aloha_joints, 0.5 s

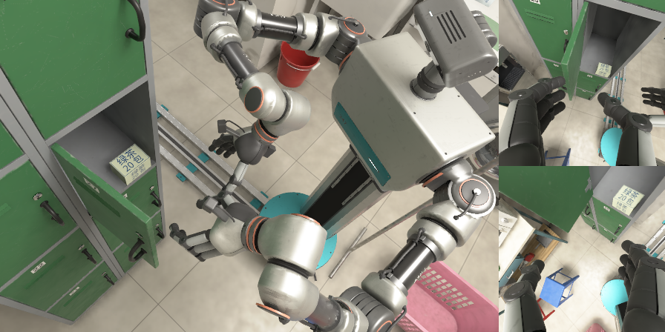R joints 99 23 -78 108 -109 100 18, 535 -55 315, 53 -2 -85, -39 -89 -22, 120, tips 0 -70 145, 23 68 147, 0 68 147, -23 68 147. L joints 76 20 -30 81 -110 93 -98, 666 67 434, 41 -61 -68, -81 -59 4, 50, tips 0 34 144, 23 -34 146, 0 -34 146, -23 -34 146. Torso joints 824. Base. Camera 782 268 1108, -35 -34 -87, -88 45 18
[1.319, 0.346, -0.516, 1.419, -1.920, 1.626, -1.718, 0.40, 0.000, 0.034, 0.144, 0.023, -0.034, 0.146, 0.000, -0.034, 0.146, -0.023, -0.034, 0.146, 1.736, 0.406, -1.362, 1.883, -1.904, 1.742, 0.311, 0.95, 0.000, -0.070, 0.145, 0.023, 0.068, 0.147, 0.000, 0.068, 0.147, -0.023, 0.068, 0.147, 0.824, 0.000, 0.000, 0.000]

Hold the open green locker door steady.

[1.331, 0.323, -0.517, 1.332, -1.917, 1.588, -1.819, 0.42, 0.000, 0.037, 0.144, 0.023, -0.035, 0.146, 0.000, -0.035, 0.146, -0.023, -0.035, 0.146, 1.703, 0.290, -1.631, 1.669, -2.117, 1.759, 0.493, 0.95, 0.000, -0.070, 0.145, 0.023, 0.068, 0.147, 0.000, 0.068, 0.147, -0.023, 0.068, 0.147, 0.825, 0.000, 0.000, 0.000]
